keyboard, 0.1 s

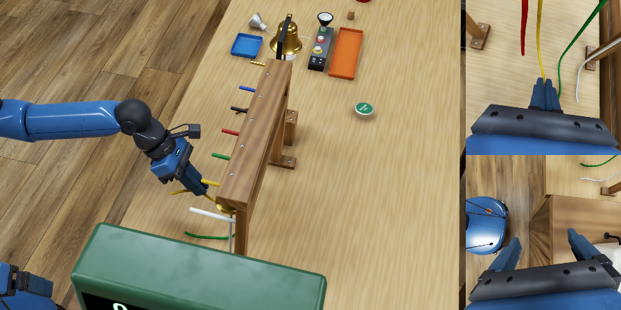R -360 939 534, 34 88 32, 94 -33 -9, 94. L -53 988 819, 59 79 -16, -26 0 -97, 4. Camera 1926, 1 73 68, 100 -2 0

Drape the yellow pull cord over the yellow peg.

L> a3 r20 s9 e1 j1 x4
